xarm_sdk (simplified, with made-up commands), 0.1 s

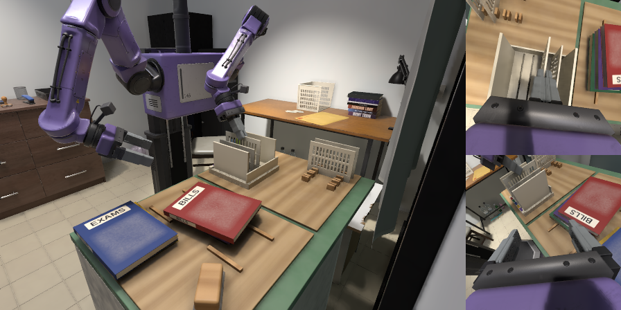R 333 -384 163, 41 77 -49, 86 -51 -9, 94. L 427 -72 155, 57 0 -82, 0 -100 0, 3. Base. Camera 938 -713 433, -60 70 -40, 76 65 0
right.set_servo_cartesian([332.7, -383.6, 163.3, -169.1, -60.3, 49.7])
right.set_gripper_position(850)
left.set_servo_cartesian([427.5, -72.1, 155.1, 179.9, -34.8, -0.2])
left.set_gripper_position(28)
base.move(0.0, 0.0, 0.0)

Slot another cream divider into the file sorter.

right.set_servo_cartesian([332.9, -383.6, 163.2, -169.0, -60.3, 49.7])
left.set_servo_cartesian([427.6, -72.3, 154.9, 179.9, -34.8, -0.2])
left.set_gripper_position(1)
